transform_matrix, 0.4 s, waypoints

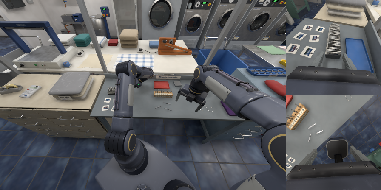R 442 55 213, 0 0 -100, 0 -100 0, 110. L 433 538 61, -55 55 -62, 71 71 0, 62. Camera 33 51 679, 50 41 -77, 64 -77 0
right matrix: 1.000 0.000 -0.002 0.442 0.000 -1.000 -0.002 0.055 -0.002 0.002 -1.000 0.213; gripper: 0.110
left matrix: -0.444 0.706 -0.551 0.433 0.438 0.708 0.554 0.538 0.782 0.004 -0.624 0.061; gripper: 0.062

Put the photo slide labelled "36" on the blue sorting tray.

right matrix: 1.000 0.000 -0.001 0.443 0.000 -1.000 -0.001 0.055 -0.001 0.001 -1.000 0.213
left matrix: -0.444 0.707 -0.551 0.428 0.439 0.708 0.554 0.543 0.781 0.004 -0.624 0.052
